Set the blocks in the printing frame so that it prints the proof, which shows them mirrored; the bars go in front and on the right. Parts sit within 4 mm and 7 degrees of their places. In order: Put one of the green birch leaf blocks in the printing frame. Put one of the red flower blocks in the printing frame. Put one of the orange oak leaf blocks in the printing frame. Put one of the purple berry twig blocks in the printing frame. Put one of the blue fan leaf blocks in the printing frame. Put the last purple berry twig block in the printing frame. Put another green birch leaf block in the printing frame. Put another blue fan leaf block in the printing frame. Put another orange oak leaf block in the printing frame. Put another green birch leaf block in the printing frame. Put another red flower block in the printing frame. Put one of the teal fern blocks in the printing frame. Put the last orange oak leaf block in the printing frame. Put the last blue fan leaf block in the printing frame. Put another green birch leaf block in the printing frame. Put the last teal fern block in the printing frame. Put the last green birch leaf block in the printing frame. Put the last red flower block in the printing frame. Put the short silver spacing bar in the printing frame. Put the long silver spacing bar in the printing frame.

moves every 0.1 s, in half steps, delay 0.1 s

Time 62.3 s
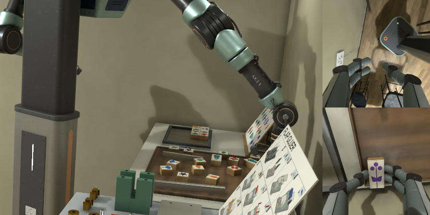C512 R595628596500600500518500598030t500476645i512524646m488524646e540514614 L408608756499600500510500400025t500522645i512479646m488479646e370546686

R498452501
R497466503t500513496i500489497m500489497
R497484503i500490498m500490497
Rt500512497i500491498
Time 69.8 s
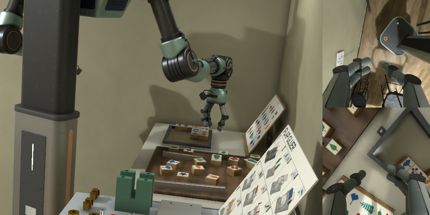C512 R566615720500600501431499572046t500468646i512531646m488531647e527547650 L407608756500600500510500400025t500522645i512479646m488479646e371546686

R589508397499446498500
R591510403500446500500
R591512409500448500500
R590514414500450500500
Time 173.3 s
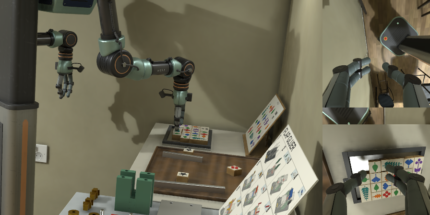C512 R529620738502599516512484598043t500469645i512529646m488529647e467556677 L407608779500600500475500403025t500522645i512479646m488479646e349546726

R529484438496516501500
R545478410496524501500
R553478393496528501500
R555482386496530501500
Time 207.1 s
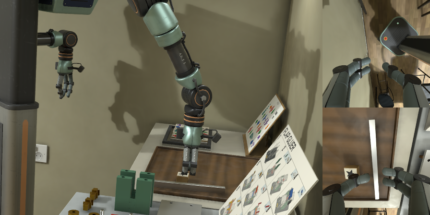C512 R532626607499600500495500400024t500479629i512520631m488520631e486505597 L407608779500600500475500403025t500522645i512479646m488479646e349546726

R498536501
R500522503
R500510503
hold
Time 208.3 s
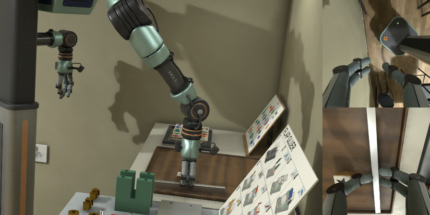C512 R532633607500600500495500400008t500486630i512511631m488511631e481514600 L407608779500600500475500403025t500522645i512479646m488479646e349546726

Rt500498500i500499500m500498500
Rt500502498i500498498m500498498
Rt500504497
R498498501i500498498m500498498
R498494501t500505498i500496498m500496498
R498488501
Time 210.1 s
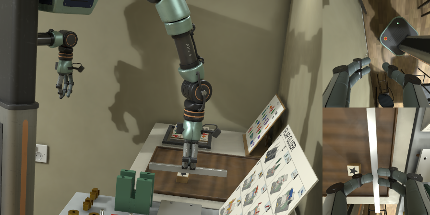C512 R532620607500600500495500400007t500485631i512510631m488510631e500489601 L407608779499600500475500403025t500522645i512479646m488479646e349546726

hold
B500500501
B500500508
B500500520
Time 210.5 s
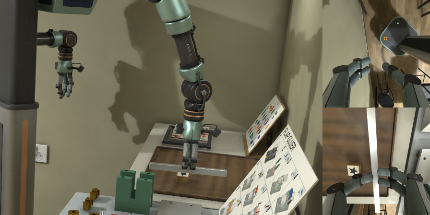C512 R532620607500600500495500400007t500485631i512510631m488510631e501488602 L407608779500600500475500403025t500522645i512479646m488479646e348546726

B500501536
B501501550
B501501562
B501501570
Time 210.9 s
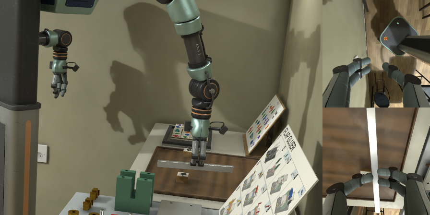C512 R542620622500600500506500400007t500485631i512510631m488510631e513488616 L398608779500600500486500401025t500522645i512479646m488479646e345546719

B500502575
B500502577
B500501575
B501501572
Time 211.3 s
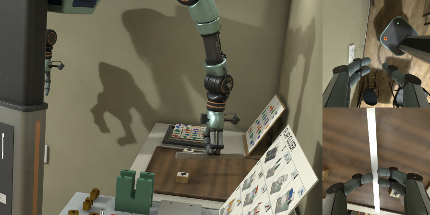C512 R555620654500600500527500404007t500485631i512510631m488510631e528488642 L381608778500600500507500400025t500522645i512479646m488479646e342546707

B501501563
B501501552
B500501538
B500500523
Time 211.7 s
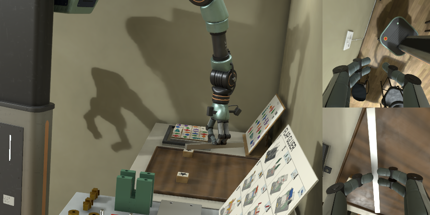C512 R560620681500600500543500410007t500485631i512510631m488510631e535488662 L368608773500600500524500403025t500522645i512479646m488479646e342546698

hold
hold
hold
hold
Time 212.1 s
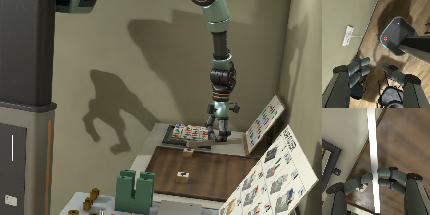C512 R561620685500600500546500411007t500485631i512510631m488510631e536488664 L366608772500600500527500404025t500522645i512479646m488479646e342546697

hold
hold
R493494526500490500500
R487492557500480500500
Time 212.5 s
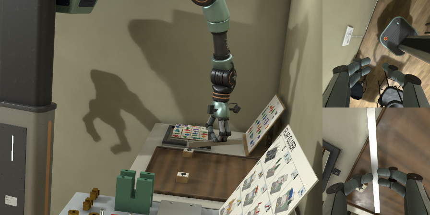C512 R561620685500600500546500411007t500485631i512510631m488510631e536488664 L366608772500600500527500404025t500522645i512479646m488479646e342546697

R476490591500468500500
R466492614500458500500
R458494624502452499500
R450496625502450499500
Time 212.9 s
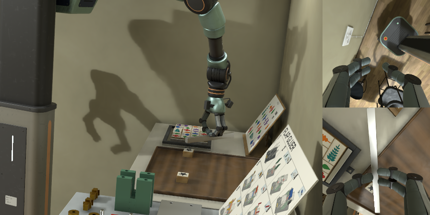C512 R556618705499600499566500425007t500485631i512510631m488510631e529503659 L367608772499600500527500404025t500522645i512479646m488479646e342546697

R441500617502452499500
R434504612502452499500
R424508610500452500500
R422510601499454498500
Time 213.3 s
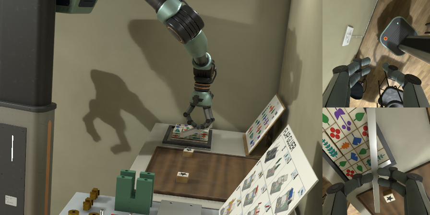C512 R544619729500600500588500452007t500485631i512510631m488510631e516528664 L366608772499600500527500404025t500522645i512479646m488479646e342546697

R413514599500454500500
R413516586502456499500
R429514562502466499500
R455508536500480500500
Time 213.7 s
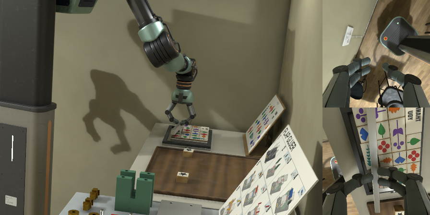C512 R527623748500600500598500482007t500485631i512510631m488510631e499546676 L366608773499600500527500404025t500522645i512479646m488479646e342546697

R479502515500490500500
R493500503
hold
hold
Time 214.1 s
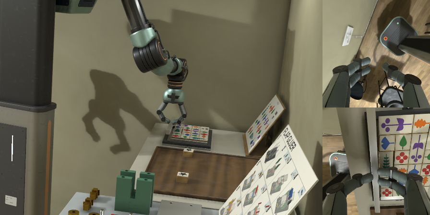C512 R523624751500600500599500489007t500485631i512510631m488510631e496548678 L366608772500600500527500404025t500522645i512479646m488479646e342546697

hold
R499496498
hold
R500496497
hold
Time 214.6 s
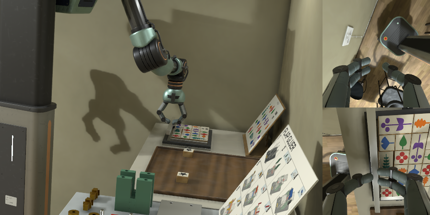C512 R523624751500600500599500488007t500485631i512510631m488510631e496548678 L366608772500600500527500404025t500522645i512479646m488479646e342546697

hold
hold
R499514498
R500530497
R502526496
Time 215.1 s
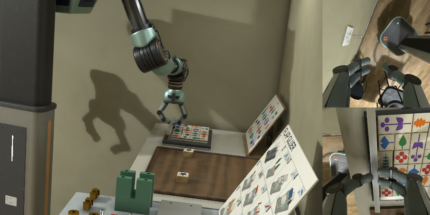C512 R523626750500600500599500488007t500485631i512510631m488510631e495549679 L366608772500600500527500404025t500522645i512479646m488479646e342546697

R506510498498500501500
R506504501496500501500t500511492m500493496
R503506503490500500500
R501504507
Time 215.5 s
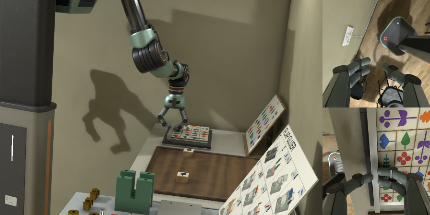C512 R524629750499600499599500488007t500485630i512510632m488510632e495549680 L366608772500600500527500404025t500522645i512479646m488479646e342546697

R500500513
R499500506504500499500
R498500501510500500500
hold
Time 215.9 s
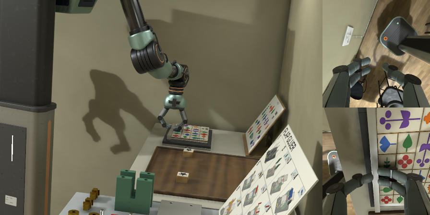C512 R524630751500600497599500488007t500486630i512510632m488510632e495550682 L366608772500600500527500404025t500522645i512479646m488479646e342546697

R500500500504500499500t500508495i500494496m500494497
Rt500503499i500498499m500498499
R498498501t500499500i500501500m500501500
Rt500498500i500503500m500503500
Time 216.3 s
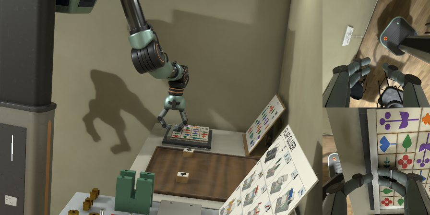C512 R524630751500600500599500488007t500485631i512510632m488510632e495550681 L366608772500600500527500404025t500522645i512479646m488479646e342546697

Rt500496499i500505500m500505500
Rt500494500i500509500m500509500
Rt500496499i500507499m500507499
Ri500504499m500504499
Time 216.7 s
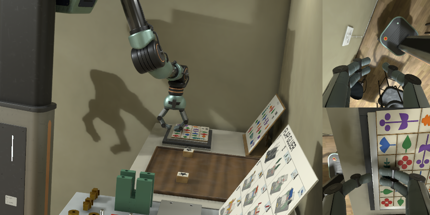C512 R524630752500600500599500488018t500481630i512516631m488516631e495550682 L366608772500600500527500404025t500522645i512479646m488479646e342546697

hold
hold
R499498498t500501500
R499488498
R499478498
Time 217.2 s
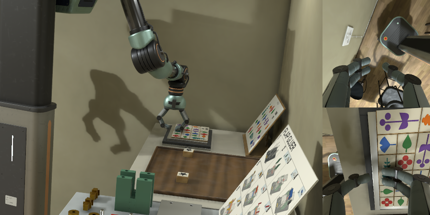C512 R524629752500600500599500488021t500480629i512519631m488519631e495550681 L366608772500600500527500404025t500522645i512479646m488479646e342546697

R499464498
R499456498
R499456498
R499464498
